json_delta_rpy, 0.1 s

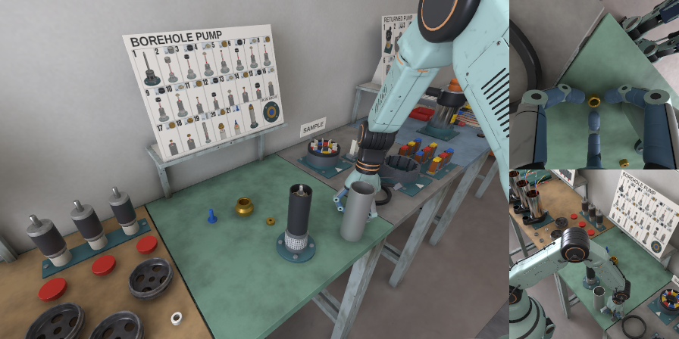R 365 -242 805, -7 12 -99, -17 98 13, 33, tips 0 -23 132, 21 13 132, -22 12 132. Base. Camera 75 308 1336, 70 -46 -55, -57 -82 -3

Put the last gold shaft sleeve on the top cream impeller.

{"arm": {"grip": 0.15, "thumb": {"thumb_x": 0.0, "thumb_y": 6.5, "thumb_z": -2.9}, "index": {"index_x": -7.9, "index_y": -5.5, "index_z": -4.0}, "middle": {"middle_x": 8.7, "middle_y": -4.4, "middle_z": -4.0}}}
